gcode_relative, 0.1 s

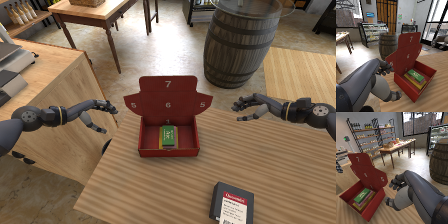R 492 -256 1003, -5 76 -65, 98 17 13, 30, tips 15 24 124, 21 69 125, 4 70 125, -13 70 122, -27 72 109. L 467 215 990, -9 -67 -74, -92 33 -19, 64, tips 15 -7 124, 21 -86 126, 4 -86 125, -13 -87 122, -27 -89 109. Base. Head 0 52. Camera 124 0 1479, 62 0 -79, 0 -100 0

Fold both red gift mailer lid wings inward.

T1 G91 G1 X14.3 Y6.6 Z0.8 A1.2 B1.5 C-1.9 S30.5
T2 G91 G1 X6.9 Y5.4 Z3.0 A-1.9 B2.0 C3.2 S64.8
